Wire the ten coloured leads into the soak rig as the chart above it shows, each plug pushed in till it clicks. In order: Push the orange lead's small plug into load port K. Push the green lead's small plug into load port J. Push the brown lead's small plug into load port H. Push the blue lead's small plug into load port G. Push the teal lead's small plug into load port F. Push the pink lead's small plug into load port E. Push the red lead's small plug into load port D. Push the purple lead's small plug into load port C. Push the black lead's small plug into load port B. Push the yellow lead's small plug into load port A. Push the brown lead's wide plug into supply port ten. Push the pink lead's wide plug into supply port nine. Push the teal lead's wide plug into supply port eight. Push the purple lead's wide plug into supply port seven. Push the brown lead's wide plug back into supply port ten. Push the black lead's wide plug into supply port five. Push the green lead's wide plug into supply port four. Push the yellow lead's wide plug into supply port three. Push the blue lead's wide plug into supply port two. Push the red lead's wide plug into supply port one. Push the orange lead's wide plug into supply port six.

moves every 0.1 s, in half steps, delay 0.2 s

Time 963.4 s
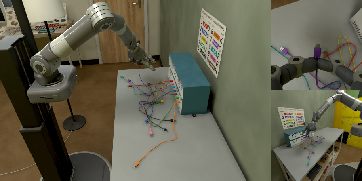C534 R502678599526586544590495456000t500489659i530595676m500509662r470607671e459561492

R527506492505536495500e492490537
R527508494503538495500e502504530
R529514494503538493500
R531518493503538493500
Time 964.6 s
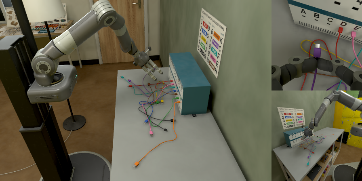C534 R524689594563577511525494403000t500489659i530595676m500509662r470607671e461567518

R558544502499528494500e516566548
R554542505499520496500
R546538502499512496500
R533530501500508498500
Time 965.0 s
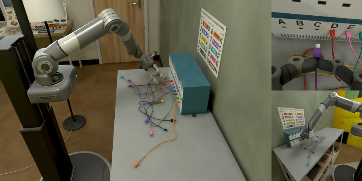C534 R536698594566575495500493400000t500489659i530595676m500509662r470607671e465580529

R518516500
R504504501t500515490i500499500m500476483
Rt500513491m500478485
Rt500510493i500497501m500483489r500498501
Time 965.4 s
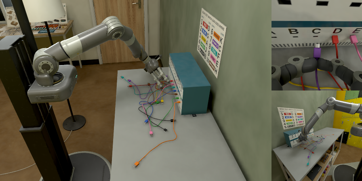C534 R544705594567574489492492401000t500489659i530595676m500509662r470607671e467590533

R502500500t500507495m500487492
R506502499t500506496i500499501m500490494
R512506497t500505497i500501500m500491495r500498501
R514508497t500504497i500504499m500493495
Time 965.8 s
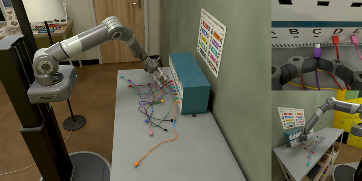C534 R544705594567574490493493401000t500489659i530592677m500509662r470605672e467590533

R514508497i500507497m500493496r500501499
R512506497t500503498i500509495m500494497r500503498
R512506497i500510494r500503498
R510504498i500509495r500502498
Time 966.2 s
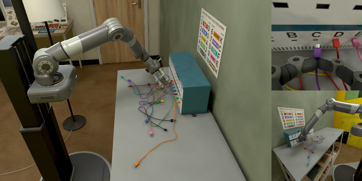C534 R547706594567574489493492401000t500489659i530596676m500509662r470605672e467592533

R508502498i500507496r500502498
R504502499
hold
Rm500494496r500499501
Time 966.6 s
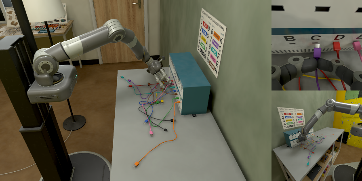C534 R549707593567574489492493401000t500489659i530607670m500509662r470609669e468593533

hold
R500500500
R502504502
R502508502
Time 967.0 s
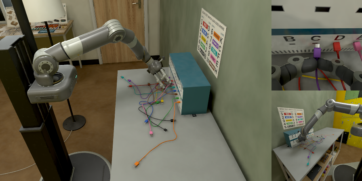C534 R549708593567574489492493401000t500489659i530609669m500509662r470610668e468594533

R502508502
R504508501i500501500m500494497r500500499
R505508503
R505508503i500501500
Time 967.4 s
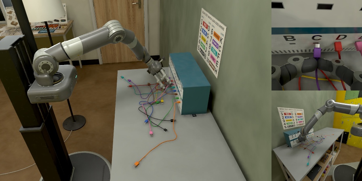C534 R549709594567574489492492401000t500489659i530609669m500509662r470610668e468595533

R505508503
R505508503
R506504501i500501499r500499501
hold
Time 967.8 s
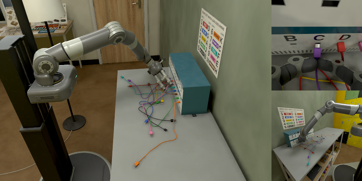C534 R550710594567574489492492401000t500489659i530611668m500509662r470611667e468597534

R504498499
R506496499502498498500i500499500
R503496497501496487500
R503494495502494479500
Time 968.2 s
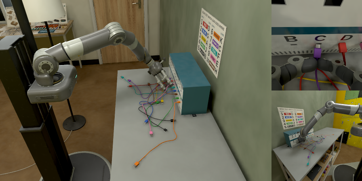C534 R551711595567574489492492401000t500489659i530611668m500509662r470612666e468598535

R502494498501494475500
R503494497500494473500e496504511
R503492497500492473500
R503490495502492473500
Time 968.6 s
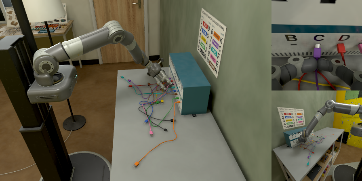C534 R551710594576565492494494400000t500489659i530610668m500509662r470612666e467596537

R505488497502494473500
R507488496500494473500
R509486496500492473500
R512486497501492475500
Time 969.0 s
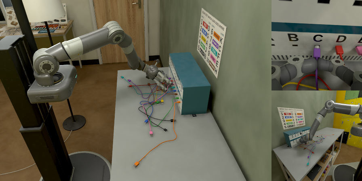C534 R550709594587549496498496400000t500489659i530610668m500509662r470612666e466598539

R510490498501496484500
hold
hold
R512496497
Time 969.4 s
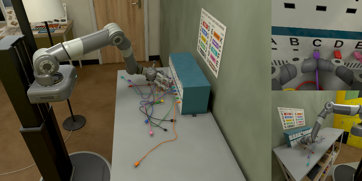C534 R551707594594535500501497400000t500489659i530610668m500509661r470612666e466601542

R514496497
R516496499
R518496498
R520496496
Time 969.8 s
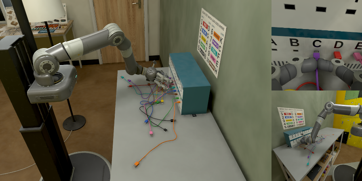C534 R551706594594535500501497400000t500489659i530610668m500509661r470612666e466601542

R522496495
R522496497
R524496497
hold
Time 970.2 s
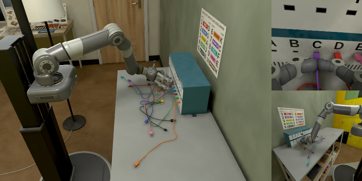C534 R552706594594535500501497400000t500489658i530610668m500509661r470612666e466601541

hold
hold
R514498497
R507498496i500501500m500494498
R503498497t500501499i500504497m500497498r500502499
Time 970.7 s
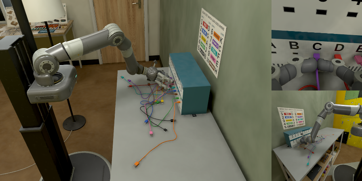C534 R553706594594535500501497400000t500489658i530610668m500509660r470612666e466602541

R500498498t500496499i500510493m500503499r500508495
R498498498t500493500i500513490m500507499r500510493
R491500498498500500500t500492500m500508500r500510492
R477500499498500511500t500495500r500508492
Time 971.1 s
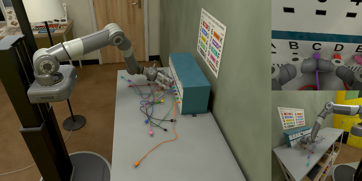C534 R553706594594534500501497400000t500488658i530614665m500509660r470616664e466601541

R465498497500500520500m500504501r500508493
R460494494500502529500i500501499r500508492
R460492496499502535500m500501500r500507494
R467488501500500537500r500502498
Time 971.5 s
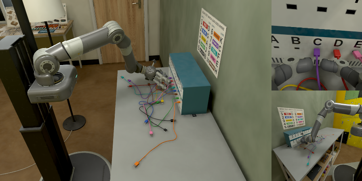C534 R548706593591541499501496400012t500481658i530624658m500517660r470622659e465596540

R473482500500502539500m500499500r500499501
R474466502500502539500e495446460
R475446497500504537500e494444454
R478434476501508535500
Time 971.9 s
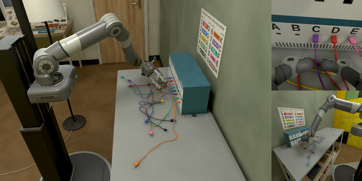C534 R540704593577564498501496400013t500481658i530624657m500517660r470626655e464585534

R481436451502512530500
R486460423501514522500
R490490406501516516500
R493506399501518512500
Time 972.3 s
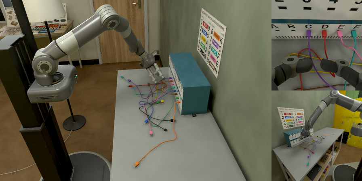C534 R535692587559580495496497400012t500481658i530624657m500517660r470625657e462571523

R494512395500518510500e499484441
R494512397502516510500
R494512397502516510500
R494510397502518510500
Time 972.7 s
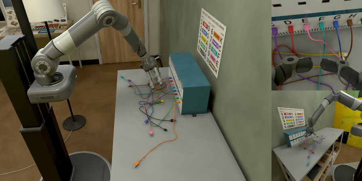C534 R532692565551586489484497401012t500481658i530624657m500517660r470625657e461565510

R492512397503518512500
R494510397502518510500
R494510397502518510500e493494440
R492512397504518509500
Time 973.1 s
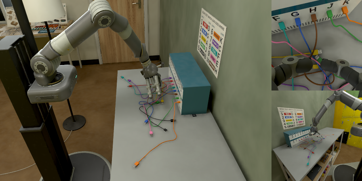C534 R531694542542589485471497404012t500481658i530624657m500517660r470625657e460562498

R492514397504518509500
R494512397504518509500
R493514399504518509500
R492518397504516507500e491510439
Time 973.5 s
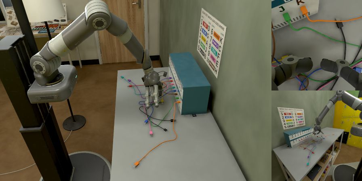C534 R529697519534592482458498409012t500481658i530624657m500517660r470625657e457560485

R495524401504516507500
R495530409506516507500
R495536419505514505500
R495544438503510505500
